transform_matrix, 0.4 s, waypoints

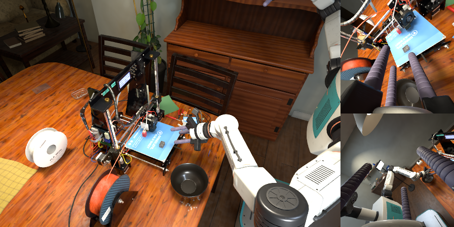R 492 -141 749, 19 98 -7, 98 -19 2, 116. L 659 235 219, 83 1 -56, -25 -89 -39, 51. Camera 406 848 1003, 30 -65 -70, -91 -42 0
right matrix: -0.002 0.982 0.190 0.492 0.073 -0.189 0.979 -0.141 0.997 0.016 -0.071 0.749; gripper: 0.116
left matrix: 0.502 -0.254 0.827 0.659 -0.462 -0.887 0.007 0.235 0.732 -0.385 -0.562 0.219; gripper: 0.051

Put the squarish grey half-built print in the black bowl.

right matrix: -0.003 0.982 0.189 0.492 0.072 -0.189 0.979 -0.142 0.997 0.017 -0.070 0.749
left matrix: 0.525 -0.245 0.815 0.699 -0.475 -0.879 0.042 0.220 0.706 -0.410 -0.578 0.145
